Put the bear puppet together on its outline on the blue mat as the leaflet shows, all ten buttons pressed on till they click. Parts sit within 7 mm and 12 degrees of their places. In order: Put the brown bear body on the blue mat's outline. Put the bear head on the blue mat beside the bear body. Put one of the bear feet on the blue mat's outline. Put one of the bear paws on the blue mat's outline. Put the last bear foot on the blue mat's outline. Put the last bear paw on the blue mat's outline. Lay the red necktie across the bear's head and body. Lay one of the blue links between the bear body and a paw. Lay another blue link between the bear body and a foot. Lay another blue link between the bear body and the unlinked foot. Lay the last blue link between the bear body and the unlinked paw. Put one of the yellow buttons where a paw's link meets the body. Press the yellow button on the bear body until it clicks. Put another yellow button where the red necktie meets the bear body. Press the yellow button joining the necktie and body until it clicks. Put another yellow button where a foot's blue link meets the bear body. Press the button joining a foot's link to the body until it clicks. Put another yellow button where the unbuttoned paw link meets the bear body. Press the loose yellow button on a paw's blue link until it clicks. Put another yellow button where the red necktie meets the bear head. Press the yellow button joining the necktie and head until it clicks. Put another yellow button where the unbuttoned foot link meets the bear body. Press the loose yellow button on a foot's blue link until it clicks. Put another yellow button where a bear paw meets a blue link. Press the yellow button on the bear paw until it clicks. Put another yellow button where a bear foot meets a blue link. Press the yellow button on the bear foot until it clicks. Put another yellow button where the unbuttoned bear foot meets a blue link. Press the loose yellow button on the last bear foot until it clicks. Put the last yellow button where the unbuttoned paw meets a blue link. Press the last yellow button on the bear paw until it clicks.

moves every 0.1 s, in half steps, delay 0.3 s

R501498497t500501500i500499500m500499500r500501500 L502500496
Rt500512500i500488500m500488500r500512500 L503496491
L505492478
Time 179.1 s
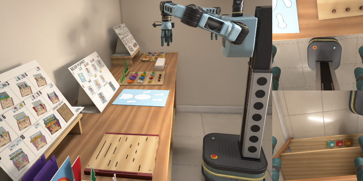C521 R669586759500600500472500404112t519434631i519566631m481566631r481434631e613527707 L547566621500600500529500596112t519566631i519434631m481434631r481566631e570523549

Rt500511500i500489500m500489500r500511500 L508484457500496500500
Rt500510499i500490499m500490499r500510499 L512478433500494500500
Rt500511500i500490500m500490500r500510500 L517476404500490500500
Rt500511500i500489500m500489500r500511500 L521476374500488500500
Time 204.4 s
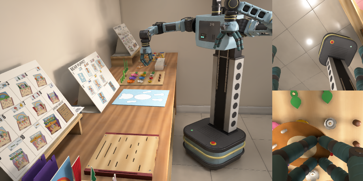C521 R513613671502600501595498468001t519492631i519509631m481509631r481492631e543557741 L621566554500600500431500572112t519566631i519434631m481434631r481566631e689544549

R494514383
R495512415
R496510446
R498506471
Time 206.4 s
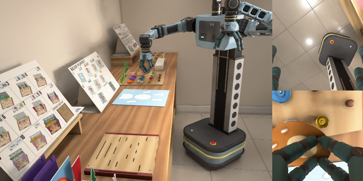C521 R512614634500600500593500464001t519493631i519510631m481509631r481492631e539559707 L621566554500600500431500572112t519566631i519434631m481434631r481566631e690544549

R565440653502490499500
R569462667501488497500
R572478668502490496500
R564492651502490496500
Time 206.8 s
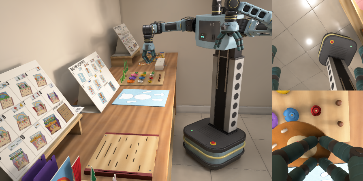C521 R518600650499600499594501467001t519493631i519510631m481509631r481492631e538553724 L621566554500600500431500572112t519566631i519434631m481434631r481566631e690544549

R557502625
R539512587503496498500
R526520555
R514518529503498498500
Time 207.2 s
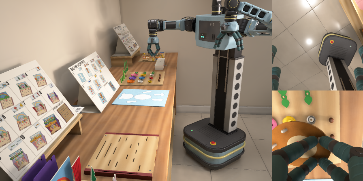C521 R528595675499600499596501473001t519493631i519510631m481509631r481492631e547551750 L621566554500600500431500572112t519566631i519434631m481434631r481566631e690544549

R507512515
R504506507
hold
hold
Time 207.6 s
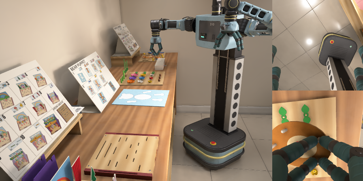C521 R533598687499600500597501474001t519493631i519510631m481509631r481492631e554551760 L621566554500600500431500572112t519566631i519434631m481434631r481566631e690544549

hold
hold
hold
hold
R502498499
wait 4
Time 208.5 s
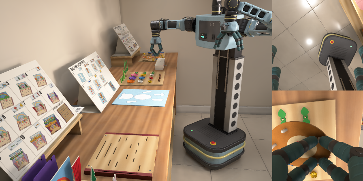C521 R534598688500600500597500475001t519493631i519510631m481509631r481492631e554551761 L621566554500600500431500572112t519566631i519434631m481434631r481566631e690544549

R501494502
R501488502
R501474502
R503458501
R503432501
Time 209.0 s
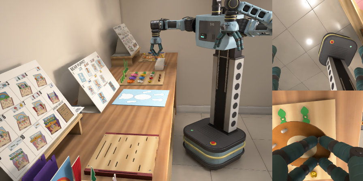C521 R534598687500600500597500475001t519493631i519510631m481509631r481492631e554551760 L621566554500600500431500572112t519566631i519434631m481434631r481566631e690544549

R503408501
R501392502
R501386502
R501382502e482464471
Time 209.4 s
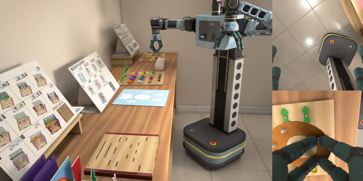C521 R534590687500600500597500475001t519493631i519510631m481509631r481492631e554550760 L621566554500600500431500572112t519566631i519434631m481434631r481566631e690544549

R503382501e482462471
R503382501e488444474
R503382501e500420478
R501380502e512402482
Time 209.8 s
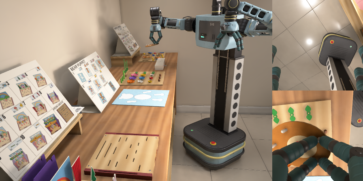C521 R534572687500600500597500475001t519493631i519510631m481509631r481492631e552546757 L621566554500600500431500572112t519566631i519434631m481434631r481566631e690544549

R502380503e525394487
R502386503e532396487
R502396503e536404486
R502422503e533426488
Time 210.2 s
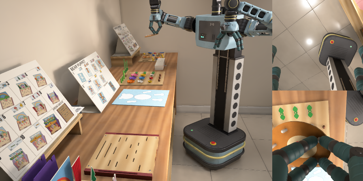C521 R534553687500600500597500475001t519493631i519510631m481509631r481492631e551535753 L621566554500600500431500572112t519566631i519434631m481434631r481566631e690544549

R502450503e523454492
R502474503
hold
R501496502
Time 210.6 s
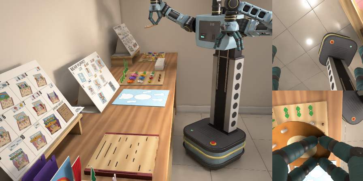C521 R534538687500600500597500475001t519493631i519510631m481509631r481492631e556520751 L621566554500600500431500572112t519566631i519434631m481434631r481566631e690544549

hold
hold
B503503502
B510511507
B521522514
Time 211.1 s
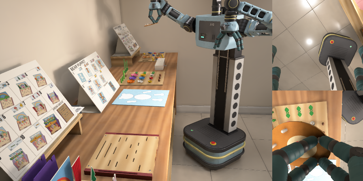C521 R534536687500600500597500475001t519493631i519510631m481509631r481492631e557517750 L621566554500600500431500572112t519566631i519434631m481434631r481566631e689544549

B530531521
B537538525
B540542527
B538541526
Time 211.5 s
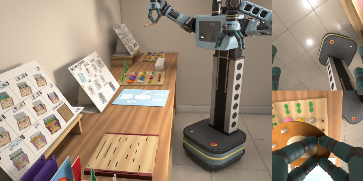C521 R532536681500600499597500477001t519493631i519510631m481509631r481492631e554517742 L622565549500600499430501571112t519566631i519434631m481434631r481566631e690544544

B533535523
B525526518
B515515511
hold
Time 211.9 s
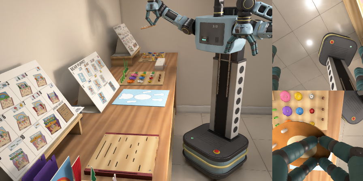C521 R526536646500600501599500484001t519493631i519510631m481509631r481492631e544517712 L626566522500600500424500565112t519566631i519434631m481434631r481566631e695544525

hold
Rt500503499i500495499m500496499r500506498
hold
hold
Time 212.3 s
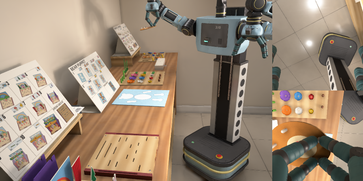C521 R525536632500600501599500488001t519493631i519510631m481509631r481492631e540517699 L629566511500600500422500563112t519566631i519434631m481434631r481566631e698544517

hold
hold
hold
R497500492
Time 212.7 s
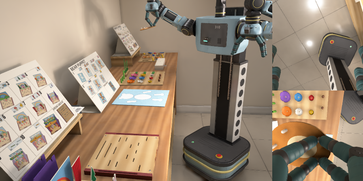C521 R525536633500600500599500488001t519493631i519510631m481510631r481492631e540517699 L629566512500600500422500563112t519566631i519434631m481434631r481566631e698544517

R492500472500502500500
R485500443
R479498416500504500500e497462428
R471498385498506501500e502450399
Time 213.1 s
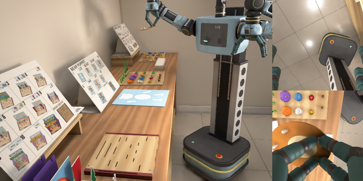C521 R525536633500600500599500488001t519493631i519510631m481510631r481492631e540517698 L629566512500600500422500563112t519566631i519434631m481434631r481566631e698544517

R465498361498510501500e502452370
R459498343498512501500e503464346
R457500337497512502500e508482328
R458502335498510504500e520500313
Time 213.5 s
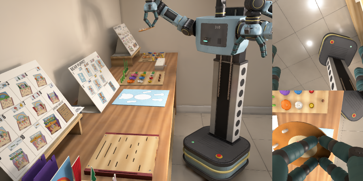C521 R522536621501600501599499486001t519493631i519510631m481510631r481493631e539511688 L629566512500600500422500563112t519566631i519434631m481434631r481566631e698544517

R459508341498510504500
R468536369
R478570403
R486612445
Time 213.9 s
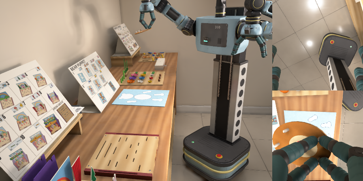C521 R515536595501600501598499479001t519493631i519510631m481510631r481493631e541507661 L629566512500600500422500563112t519566631i519434631m481434631r481566631e698544517

R491642475
R497662495497502502500
R499668503
R504670502i500494498m500495498r500504498
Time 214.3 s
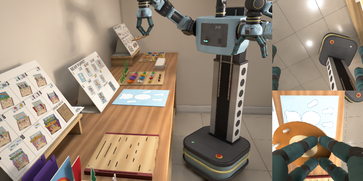C521 R510545576501600501597500477001t519493631i519510631m481510631r481493631e544513641 L629566512500600500422500563112t519566631i519434631m481434631r481566631e698544517

R504672502
R502672503
R502672503
R502672506
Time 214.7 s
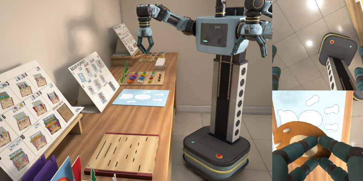C521 R510571575500600501597500476001t519493631i519510631m481510631r481493631e536521647 L629566512500600500422500563112t519566631i519434631m481434631r481566631e698544517

R502668506
R502654506
R502634503
R502602503
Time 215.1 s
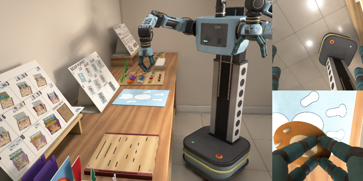C521 R510599575500600501597500476001t519493631i519509631m481510631r481493631e532531647 L629566512500600500422500563112t519566631i519434631m481434631r481566631e698544517

R502574503
R500544504
R499524503
hold
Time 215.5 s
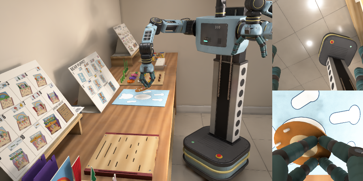C521 R510622575500600501597500476001t519493631i519509631m481509631r481493631e530542645 L629566512500600500422500563112t519566631i519434631m481434631r481566631e698544517

hold
hold
hold
R499518503
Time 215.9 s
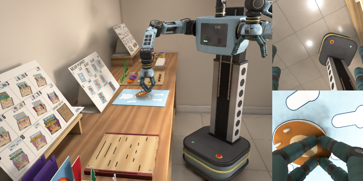C521 R510627575500600500597500476001t519493631i519509631m481509631r481493631e530545644 L629566512500600500422500563112t519566631i519434631m481434631r481566631e698544517

R498536501
R498542501
R498536501
R500524500
R501516502
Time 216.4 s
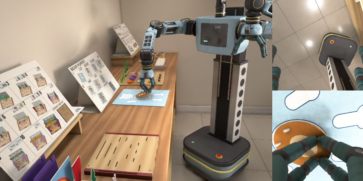C521 R510630575500600500597500476001t519493631i519509631m481509631r481493631e531546643 L629566512500600500422500563112t519566631i519434631m481434631r481566631e698544517

R501508502
hold
hold
hold
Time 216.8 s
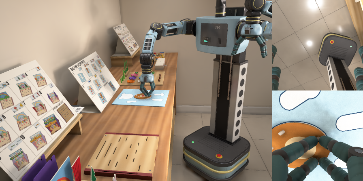C521 R509635575500600500597500476001t519493631i519510632m481510631r481493631e531549642 L629566512500600500422500563112t519566631i519434631m481434631r481566631e698544517

Rt500502499i500495497m500496498r500502499
Rt500501500i500498500m500499500r500501500
Rt500499500i500501500m500501500r500499500
Rt500497500i500504500m500504500r500497500
Rt500495500i500505500m500506500r500495500
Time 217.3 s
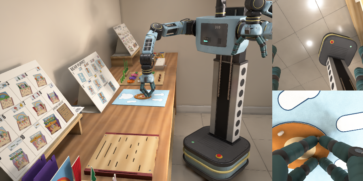C521 R510636575500600500597500476001t519493631i519510631m481509631r481492631e531550642 L629566512500600500422500563112t519566631i519434631m481434631r481566631e698544517

Rt500493500i500506500m500506500r500494500
Rt500495500i500503500m500503500
hold
hold
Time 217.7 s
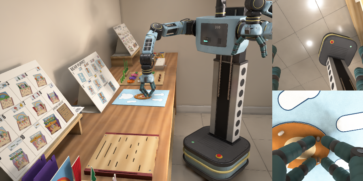C521 R510636575500600500597500476008t519489631i519513632m481513631r481489631e531550642 L629566512500600500422500563112t519566631i519434631m481434631r481566631e698544517

Rr500499500
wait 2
R499494503
R499488503
R501474502
R502460503
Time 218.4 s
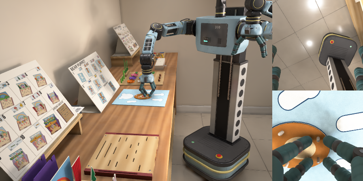C521 R510636575500600500597500476014t519485631i519515632m481516631r481485631e531550642 L629566512500600500422500563112t519566631i519434631m481434631r481566631e698544517

R502448503
R500444504
R500452504
R499466503
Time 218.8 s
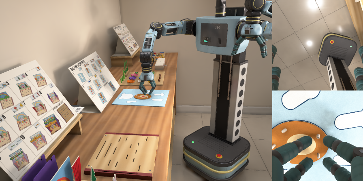C521 R510631575500600500597500476014t519485631i519515632m481516631r481485631e531548643 L629566512500600500422500563112t519566631i519434631m481434631r481566631e698544517

R501480502
hold
hold
hold
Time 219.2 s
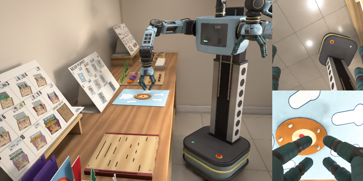C521 R510624575500600500597500476014t519485631i519515632m481516631r481485631e530544644 L629566512500600500422500563112t519566631i519434631m481434631r481566631e698544517

hold
B498498500
B492493500
B483485500
B473476501
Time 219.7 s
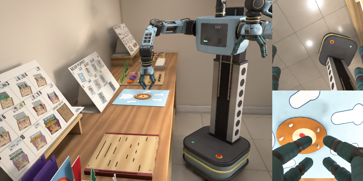C521 R510624575500600500597500476014t519485631i519515632m481516631r481485631e530543645 L629566512500600500422500563112t519566631i519434631m481434631r481566631e698544517

B465469501
B459463501
B455459501
B452457501
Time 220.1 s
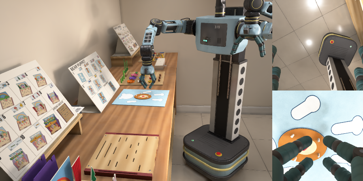C521 R511624582500600501597500476014t519485631i519515632m481516631r481485631e532543654 L631566520500600500422500563112t519566631i519434631m481434631r481566631e700544525

B451456501
B451457500
B454459500
B459463501
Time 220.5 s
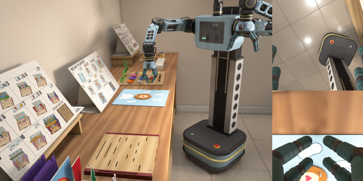C521 R516624608500600500597500476014t519485631i519515632m481516631r481485631e537543678 L636566545500600500422500562112t519566631i519434631m481434631r481566631e705544550

B465468501
B472475501
B481483500
B490491500
